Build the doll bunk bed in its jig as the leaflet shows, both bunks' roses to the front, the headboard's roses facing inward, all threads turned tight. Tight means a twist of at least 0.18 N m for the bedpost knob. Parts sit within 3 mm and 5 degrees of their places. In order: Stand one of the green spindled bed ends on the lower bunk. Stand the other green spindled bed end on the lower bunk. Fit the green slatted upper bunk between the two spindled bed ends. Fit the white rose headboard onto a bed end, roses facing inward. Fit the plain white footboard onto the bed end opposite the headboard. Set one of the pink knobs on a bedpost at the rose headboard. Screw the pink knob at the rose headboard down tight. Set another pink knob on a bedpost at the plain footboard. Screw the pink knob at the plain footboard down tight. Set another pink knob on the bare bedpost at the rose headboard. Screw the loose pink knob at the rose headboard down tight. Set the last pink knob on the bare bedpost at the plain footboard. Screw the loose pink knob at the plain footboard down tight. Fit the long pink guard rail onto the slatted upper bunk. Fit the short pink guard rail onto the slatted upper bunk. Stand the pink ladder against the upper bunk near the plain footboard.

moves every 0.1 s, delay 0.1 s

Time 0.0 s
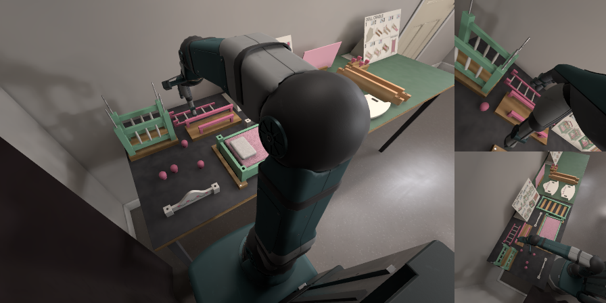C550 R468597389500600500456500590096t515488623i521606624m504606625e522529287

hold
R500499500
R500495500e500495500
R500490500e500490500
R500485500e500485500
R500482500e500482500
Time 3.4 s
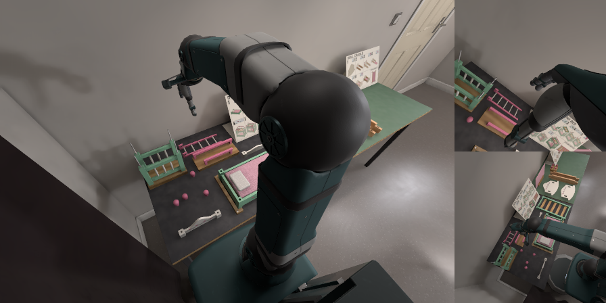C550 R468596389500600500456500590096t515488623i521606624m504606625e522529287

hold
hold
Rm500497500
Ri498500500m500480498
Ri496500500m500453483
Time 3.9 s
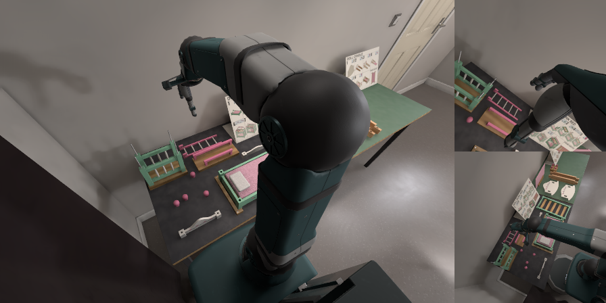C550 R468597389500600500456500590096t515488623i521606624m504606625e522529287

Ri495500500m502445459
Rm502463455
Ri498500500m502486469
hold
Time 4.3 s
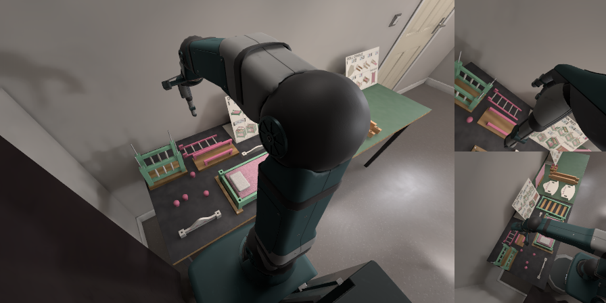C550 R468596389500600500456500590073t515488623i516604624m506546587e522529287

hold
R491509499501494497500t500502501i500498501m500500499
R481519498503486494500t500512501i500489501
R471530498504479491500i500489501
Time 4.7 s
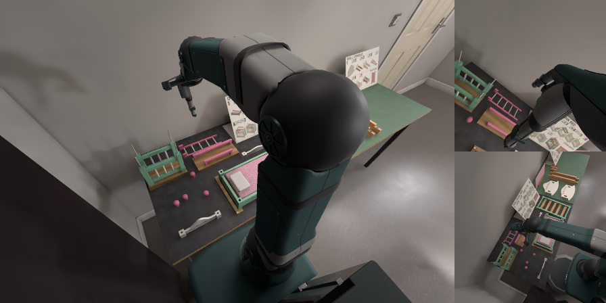C550 R466598389501600501453500588071t515488623i516605624m506543575e521529288

R464536497506475489500t500512501i500487497
R460539497507472488500t500507499i500487488
R458541497507471487500t500504497i500486483
R456541498507471488500t500506493i501490487
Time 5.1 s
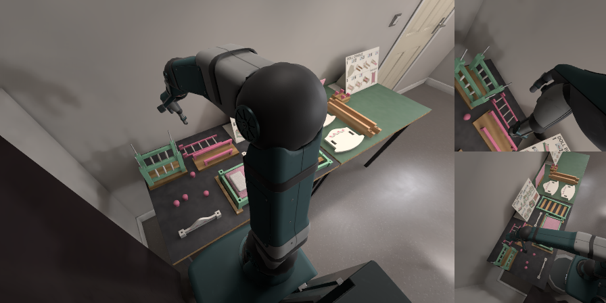C550 R454612389515598511426504567047t515503625i516585621m506543575e515531296

R454541498508471488500t500511485i501490494
R454541499509471489500t500510485i501490499
R454540499509472489500t500510489i501489500
R456538500509473490500t501509495i501495500
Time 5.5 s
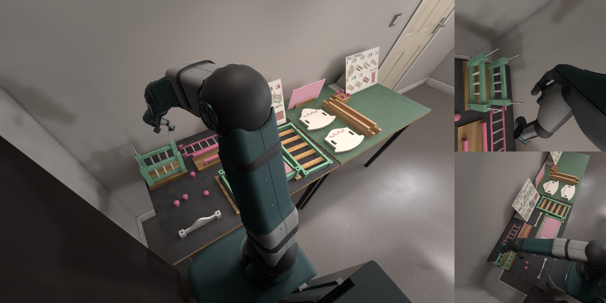C550 R436629390524592530407514533028t516515611i517571608m506543575e503537306

R459534500508476491500t502510498i501496500
R467527499506481493500t501510500
R477518499505487496500t500503500i500498499
R488509499503493498500t500504498i501491496m500500498
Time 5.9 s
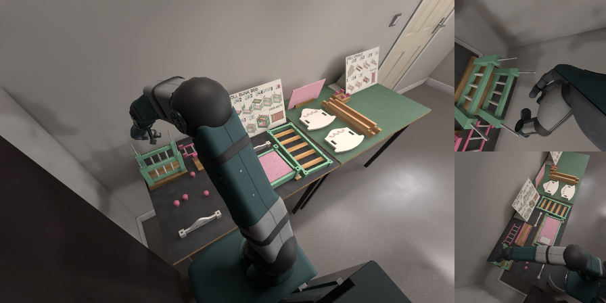C550 R420642391523585548403525502013t517526607i518564608m506543575e490546314

Rt501501500i499500500m500500499
Rt500501499i500499500
Rt500501501i499504502m500500501
Rt500501500
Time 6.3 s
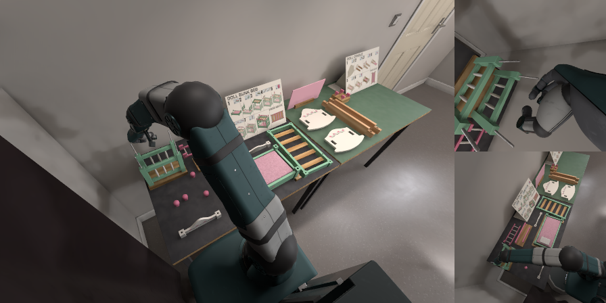C550 R417645391522583551404527497008t517529606i518561607m506543573e488548315

hold
Ri500501500
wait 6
Rt513499500i503491502m499496504
hold
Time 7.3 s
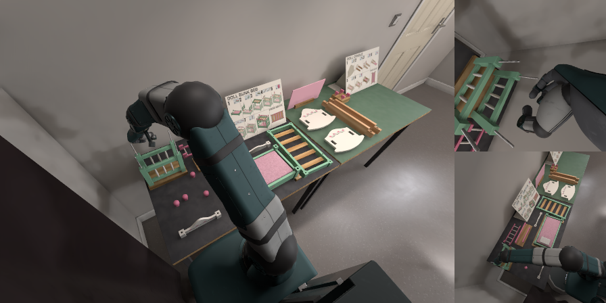C550 R417645391522583551404527497009t517530606i518564608m506543574e488548315

Rt512499500i502491502m500497505
Rt512499499i501490501m500498506
Rt511499498i500490499m500498506
Rt511500497i499489496m500498506
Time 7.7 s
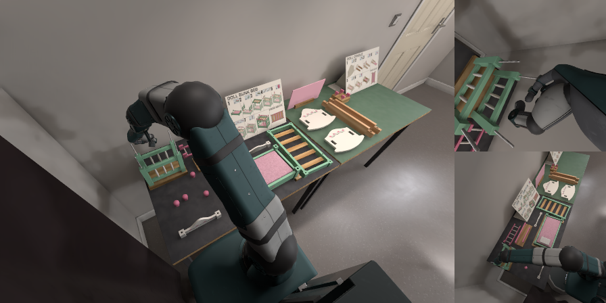C550 R417645391522583551404527497002t534529606i521552611m506539581e488548315

Rt510500497i498488494m500498506
Rt510501497i498488494m500498506
Rt510501496i499492495m500499506
Rt510501496m500500506
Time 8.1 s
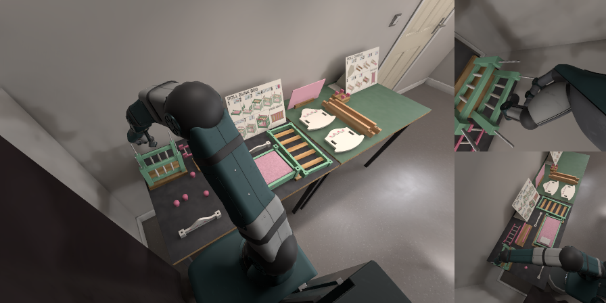C550 R417645391522583551404527497000t548529602i519537605m506536589e488548315

Rt510501495m500500507
Rm500500506
R500502500499500499500m500500505
R500512501494500494500
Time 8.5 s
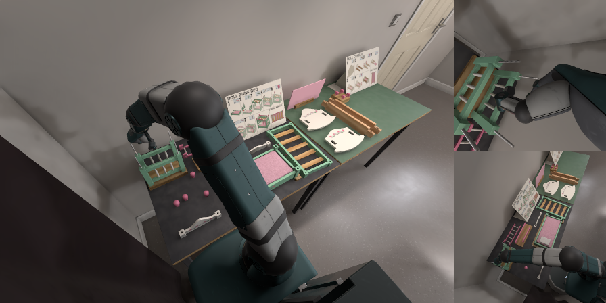C550 R417645391522583551404527497000t560530597i519533602m506536598e488548315

R500526502488501488500
R501540504483501482500
R501549505480500478500
R501551505480500479500
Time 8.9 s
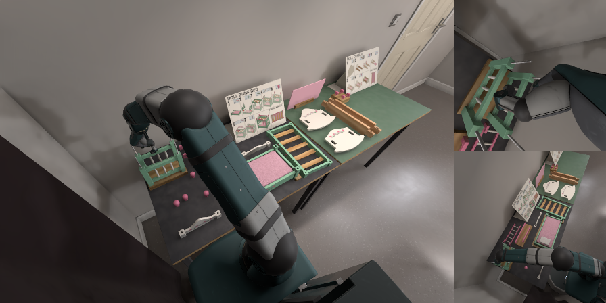C550 R417654391535585538409541492000t561531596i519533602m506536601e481557322

R501550504483501482500
R501541502489501489500
R501530501494500494500
R501515500498500498500
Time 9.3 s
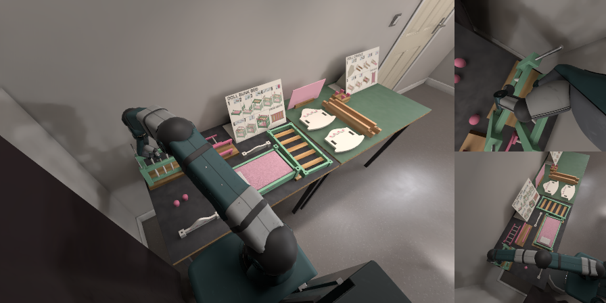C550 R419675392557581517422559480000t561531596i519533602m506536601e470583333

R500506500
hold
hold
R499509502
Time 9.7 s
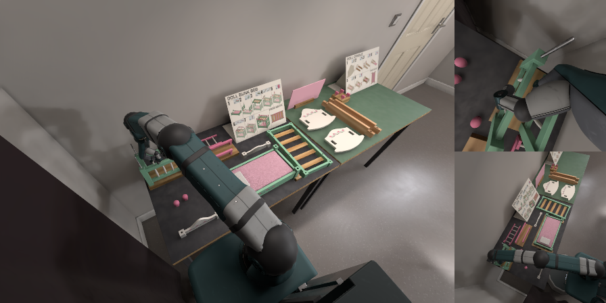C550 R419679392558580516423560479000t561531596i519533602m506536601e469588335

R499518503
R499523502
R500521500
R501516498
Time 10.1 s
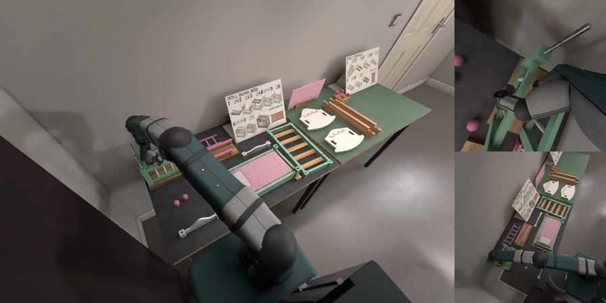C550 R419685392558580516423560479000t561531596i519533602m506536601e468592336

R502511497
R501506498
hold
hold
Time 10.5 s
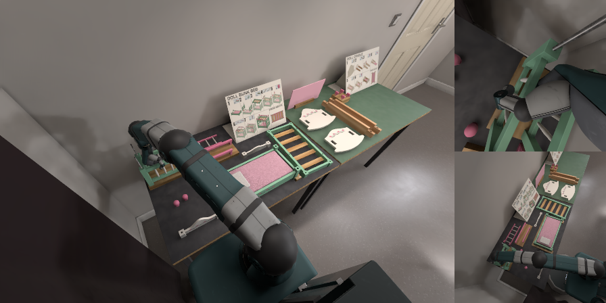C550 R419690392558580516423560479000t561530596i519533602m506536601e467594336

hold
Rt492499504
hold
Rt492499503
Rt493499503
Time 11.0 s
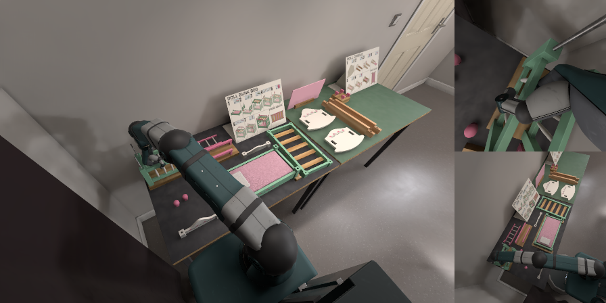C550 R419690392558580516423560479000t555530599i519533602m506536601e467594336

Rt492499503
Rt492499503
Rt492500502
Rt492500502
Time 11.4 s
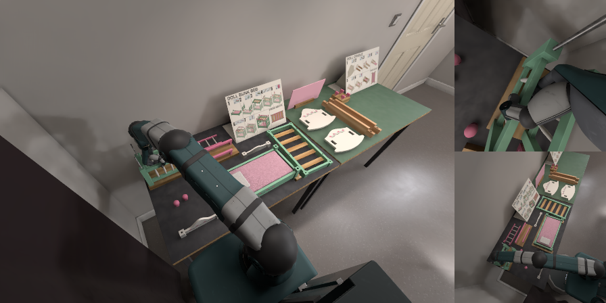C550 R419690392558580516423560479000t545529603i519533602m506536601e467594336

Rt492500502i501500500
Rt492500502
Rt491501502i501500501
Rt491501501
R500499500
